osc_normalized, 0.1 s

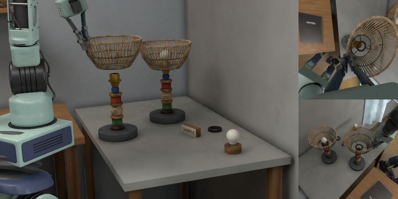R 393 91 1118, 25 -12 -96, 87 -40 28, 6. Base. Camera -962 -1171 1350, 79 57 -24, 58 -81 -4

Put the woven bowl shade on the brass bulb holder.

[0.009, 0.003, -0.034, 0.000, 0.000, 0.000, 1.00, 0.000, 0.000, 0.000]
